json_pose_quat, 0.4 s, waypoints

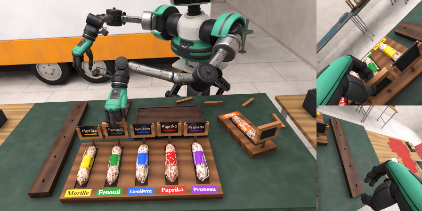R 579 -229 1050, 1 -1 -100, 100 -2 1, 24, tips 15 27 124, 23 67 126, 6 66 125, -10 40 66, -22 39 60. L 675 116 961, 5 4 -100, -83 -56 -7, 8, tips 15 -34 124, 23 -58 123, 6 -55 125, -10 -43 56, -22 -42 51. Base. Camera 996 704 1485, -56 -60 -57, -70 71 -5
{"right": {"position": [0.579, -0.229, 1.050], "rotation": [0.004, 0.714, 0.700, 0.000], "gripper": 0.024, "thumb": [0.015, 0.027, 0.124], "index": [0.023, 0.067, 0.126], "middle": [0.006, 0.066, 0.125], "ring": [-0.010, 0.040, 0.066], "little": [-0.022, 0.039, 0.060]}, "left": {"position": [0.675, 0.116, 0.961], "rotation": [0.031, -0.883, 0.469, -0.013], "gripper": 0.008, "thumb": [0.015, -0.034, 0.124], "index": [0.023, -0.058, 0.123], "middle": [0.006, -0.055, 0.125], "ring": [-0.010, -0.043, 0.056], "little": [-0.022, -0.042, 0.051]}, "base": [0.000, 0.000, 0.000]}

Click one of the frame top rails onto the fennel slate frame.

{"right": {"position": [0.581, -0.228, 1.049], "little": [-0.021, 0.039, 0.060]}, "left": {"position": [0.676, 0.116, 0.955], "rotation": [0.029, -0.883, 0.469, -0.007], "gripper": 0.000, "thumb": [0.021, -0.074, 0.102], "index": [0.021, -0.042, 0.117], "middle": [0.004, -0.032, 0.112], "little": [-0.021, -0.040, 0.053]}}
